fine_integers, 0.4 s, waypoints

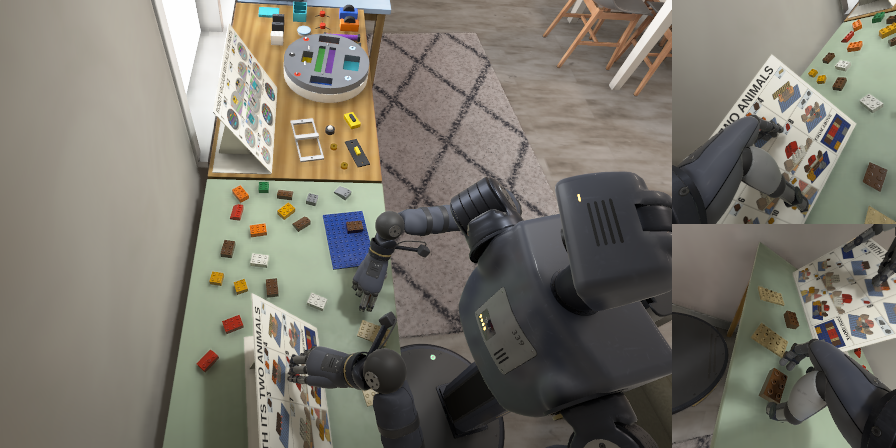R 227 -271 36, 0 0 -100, 60 80 0, 59, tips 15 10 124, 23 83 125, 7 84 126, -10 40 66, -21 39 59. L 420 -60 202, 0 0 -100, -82 57 0, 96, tips 15 12 123, 21 -106 124, 4 -106 125, -13 -107 122, -28 -104 102. Base. Camera 533 179 1159, -20 -52 -83, -96 25 8
22677,-27077,3574,-9877,-29779,-32,5875,1487,963,12441,2338,8322,12506,652,8353,12561,-1006,4046,6587,-2122,3936,5933,42041,-6038,20219,-14557,27840,-7,9600,1509,1199,12309,2108,-10568,12423,400,-10622,12529,-1252,-10688,12155,-2814,-10439,10221,0,0,0

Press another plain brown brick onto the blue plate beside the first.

22653,-27066,2206,-9878,-29783,-29,4860,1487,1413,12442,2338,7822,12506,651,7758,12562,-1010,4050,6546,-2089,3939,5933,42048,-6035,20210,-14559,27840,-5,9600,1509,1198,12309,2108,-10567,12423,400,-10621,12529,-1252,-10688,12155,-2814,-10439,10221,1,0,-3
